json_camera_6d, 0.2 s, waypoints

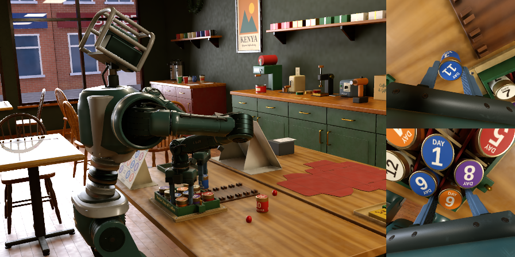R -43 273 1657, 3 98 18, 95 3 -32, 60. L 44 217 1969, 3 99 17, -32 17 -93, 45. Base. Camera 621, -4 -98 -18
{"right": {"position": [-0.043, 0.273, 1.657], "rotation": [0.315, -0.181, 0.932, 0.949, 0.030, -0.315], "gripper": 0.060}, "left": {"position": [0.044, 0.217, 1.969], "rotation": [0.948, 0.026, -0.318, -0.318, 0.168, -0.933], "gripper": 0.045}, "base": [0.000, 0.000, 0.000]}

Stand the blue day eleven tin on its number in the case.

{"right": {"position": [-0.031, 0.246, 1.653], "rotation": [0.315, -0.182, 0.931, 0.949, 0.030, -0.315], "gripper": 0.064}, "left": {"position": [0.043, 0.185, 1.955], "rotation": [0.948, 0.025, -0.318, -0.318, 0.169, -0.933], "gripper": 0.042}, "base": [0.000, 0.000, 0.000]}
